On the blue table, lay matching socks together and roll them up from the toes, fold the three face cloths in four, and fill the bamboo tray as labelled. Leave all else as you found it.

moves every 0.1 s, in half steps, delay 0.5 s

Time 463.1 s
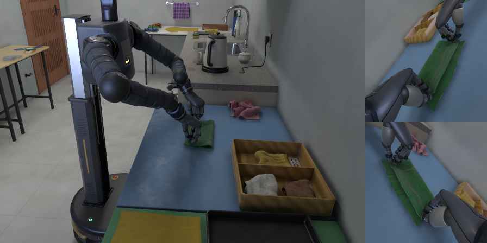C527 R515665537500600500593500537000t515541625i518549625m503551626r488547621l472549609e453581466 L521665588501600500422500562000t513462625i519448626m504449626r487453622l472451609e496619685

hold
R498494501 L498494501
R496488500 L494488501
R494488501 L492486502
R491490500 L490490503
R489498501 L490498503
R490506503 L489508501
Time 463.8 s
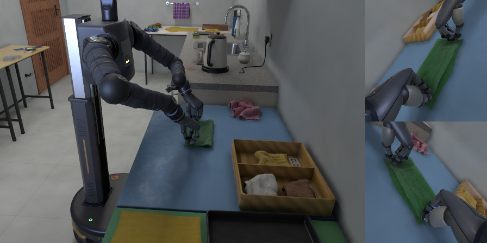C527 R514666537500600500593500537000t515541625i518549625m503551626r488547621l472549609e453582466 L520666588500600500422500562000t513462625i519448626m504449626r487453622l472451609e495620685

R492512502 L492512502
R496512500 L496512500
R497508499 L498508501
hold
hold
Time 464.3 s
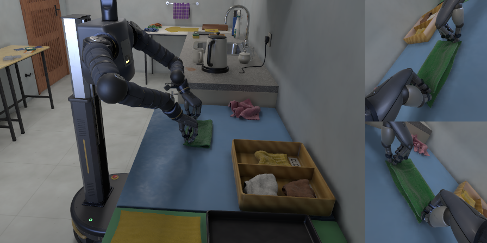C527 R511665538500600500593500537000t515541625i518549625m503551626r488547621l472549609e451582465 L517665589500600500422500562000t513462625i519448626m504449626r487453622l472451609e495620685

R500500500
hold
Rt502518493i502491497m501495497r500502500l500502500 L498500501t503480493i501511496m501504497r500498500l500498500
R497500499t501508497i502497498m501499498r500505500l500505500 Lt502490497i502503499m500500499r500495500l500495500
Rt500496499i502507500m501507499r500507499l500510500 L496498502t502501499i502492500m500493499r500490500l501492500
R497498499t500499500i501506501m501502499r500506500l500505500 Lt501499499i501496500m500497499r500493500l500495500
R497498499t501492499i501512499m501508499r500509500l500507500 L498498501t501505499i500491499m500493499r500492500l500492500
Rt501496500m501503499r500505501 L499500503t500504500i500498499m500497500r500496500
R497500499t500493500i501513498m501508499r500508501l500507500 L499500503t500506500i500496499m500494500r500494500l500493500
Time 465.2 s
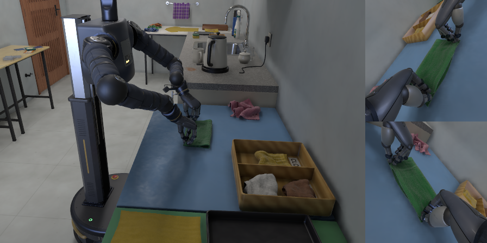C527 R511666538500600500593500537000t515541625i519549625m503552626r488548621l472550609e451583466 L517666589500600500422500562000t514462625i520447626m504448626r487452622l472450609e494621685

Ri501510499 L498498501t500504500r500495500l500495500
R497498499t500495500i500504501r500506500l500506500 L498498501t500505500i500496500m500496500r500495500l500495500
Ri499499502m499501501 L498498501
L498500501
hold
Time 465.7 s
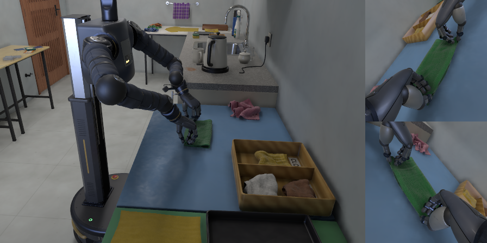C527 R510666537500600500593500537010t515535624i521560624m504560625r488558621l472560609e450583465 L516666589500600500422500562010t515465624i521439625m504441625r487441622l473439609e494621686

Ri500499500
hold
R498498501t500497500i500502500m500503500r500503500l500503500 L500498500t500503500i500497500m500496500r500497500l500497500
R498488501 L500488500
R499476498t500496500i500503500m500504500r500503500l500503500 L499476503t500504500i500496500m500496500r500496500l500496500
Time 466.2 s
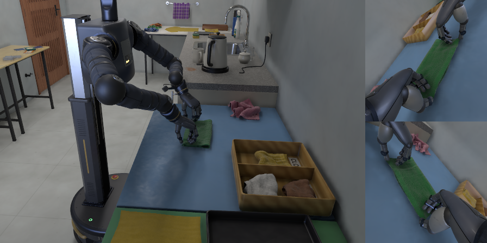C527 R510666537500600500593500537020t515529624i521565626m504564626r488565622l472567609e450582465 L516666589500600500422500562020t515471624i521436625m504436625r487436622l472433609e494621686

R501466497500494500500e492474493 L500466504499500503500t500503500m500497500r500497500l500497500
R500462496500490500500e493468495 L501456506
R504462495500484500500 L505454513i500499500e516472510
R508466494498478501500 L506458520
R515470490498476501500 L507460528
R520474490500476500500 L508462534
R519480493502480499500 L507470532
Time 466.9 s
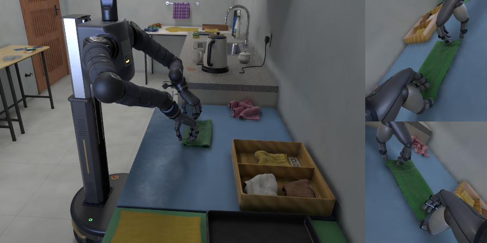C527 R510659537500600500592500540028t515525624i521568626m504569626r488568622l472571609e448578464 L516658590499600499422500562029t515475624i521431625m504431625r487431622l472429609e496618687

R515488495500486500500 L507480523
L504490512
hold
hold
hold
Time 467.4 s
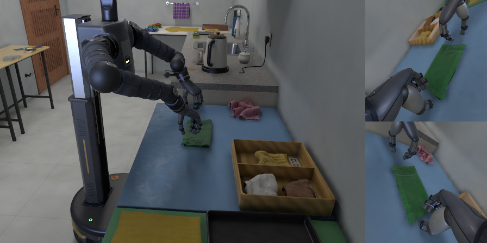C527 R514651534500600500582500558028t515525624i521568626m504569626r488568622l472571609e448570463 L518648598499600499422500562030t515475624i521431625m504430625r487430622l472429609e496611694

R502500499502494499500 L504492512
R506500499502486499500e499498498 L506482524
R509502500502478499500e503504501 L510472537
R511504499504472498500 L513466547502500499500
R513504498505468497500 L514462554
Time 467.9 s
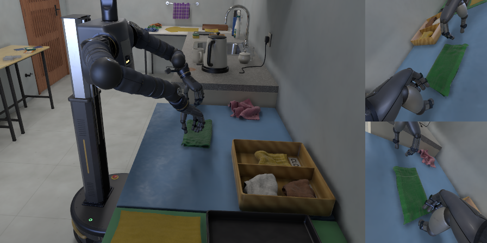C527 R515651534500600500580500561028t515525624i521568626m504569626r488568622l472571609e448569464 L518647599499600500422500562030t515475624i521431625m504430625r487430622l472429609e496610695

R513502498505468497500 L515464555
R511504499504468498500 L516466557
R509506500504468498500 L514468558
R507508501504470498500 L514470558
R505508502504472500500 L515470560
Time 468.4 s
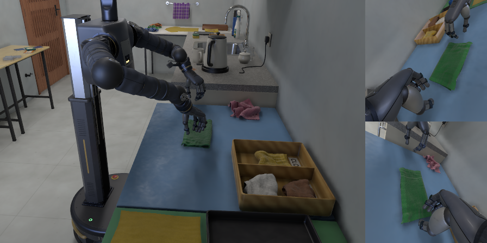C527 R518651534501600503563496578028t515525624i521568626m504569626r488568622l472571609e450569464 L522638611500600500422500562030t515475624i521431625m504430625r487430622l472429609e493603705

R505508502506476499500 L516472562
R506510504505478497500 L517474563
R506514504504480498500 L518474565
R504516503503480501500 L516474566
R504518503503480501500 L516476566
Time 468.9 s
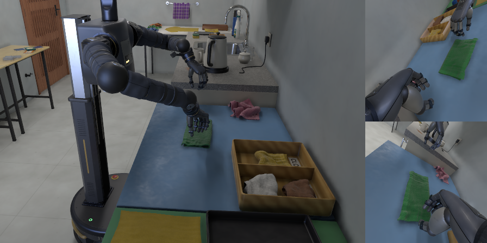C527 R520653534501600507541493591028t515525624i521568626m504569626r488568622l472571609e453574466 L525630626500600500422500562030t515475624i521431625m504430625r487430622l472429609e483592718

R504522503503480501500 L514480567
R504530500503484501500e520516512 L514482567
R504538500502488499500e521520514 L514484562
R502542499502492499500e515522512 L512488550
R500538500 L507494535
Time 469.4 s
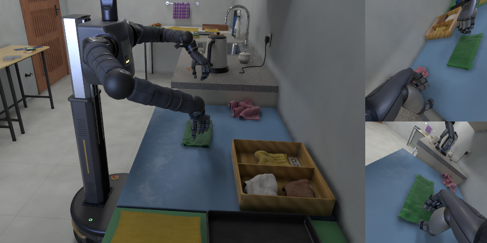C527 R521657535500599511523489597028t515525624i521568626m504569626r488568622l472571609e458580468 L530623644500600500422500562030t515475624i521431625m504430625r487430622l472429609e470582728

R499524498 L502498517
hold
hold
L500500500
Rm501499500
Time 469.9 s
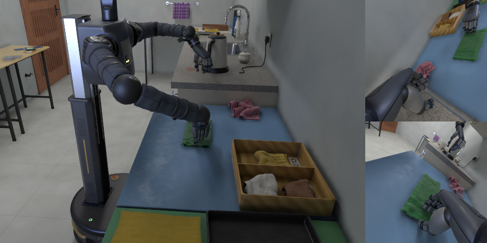C527 R522667535498599513512487598028t515525624i521568626m504569626r488568622l472571609e462585471 L533620658500600500422500562030t515475624i521431625m504430625r487430622l472429609e460575732

R500502500
R500506500
R500508500
R500506500m499500500
R500508500
hold
R500506500
